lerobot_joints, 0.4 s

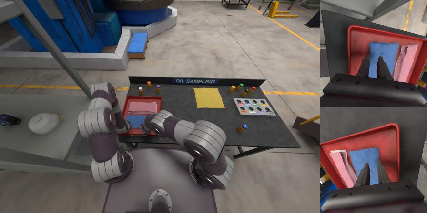R joints -54 34 72 52 -73 21 32, 373 110 54, 43 1 -90, -90 0 -43, 24. L joints 17 45 42 110 1 -43 -110, 370 289 52, 42 14 -90, 91 -6 41, 24. Torso joints 814. Base. Camera 14 6 879, 57 3 -82, 5 -100 0
{"right_j1.pos": -53.7, "right_j2.pos": 33.6, "right_j3.pos": 72.1, "right_j4.pos": 51.8, "right_j5.pos": -72.9, "right_j6.pos": 20.8, "right_j7.pos": 32.4, "right_grip.pos": 26, "left_j1.pos": 17.3, "left_j2.pos": 45.0, "left_j3.pos": 42.3, "left_j4.pos": 109.8, "left_j5.pos": 0.9, "left_j6.pos": -43.3, "left_j7.pos": -109.8, "left_grip.pos": 26, "t1.pos": 814.3, "forward.pos": 0.0, "left.pos": 0.0, "turn_left.pos": 0.0}

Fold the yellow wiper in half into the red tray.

{"right_j1.pos": -52.3, "right_j2.pos": 30.1, "right_j3.pos": 63.0, "right_j4.pos": 64.2, "right_j5.pos": -63.6, "right_j6.pos": 18.3, "right_j7.pos": 22.3, "right_grip.pos": 26, "left_j1.pos": 17.0, "left_j2.pos": 38.0, "left_j3.pos": 38.9, "left_j4.pos": 115.1, "left_j5.pos": 2.1, "left_j6.pos": -34.4, "left_j7.pos": -110.2, "left_grip.pos": 26, "t1.pos": 814.2, "forward.pos": 0.0, "left.pos": 0.0, "turn_left.pos": 0.0}
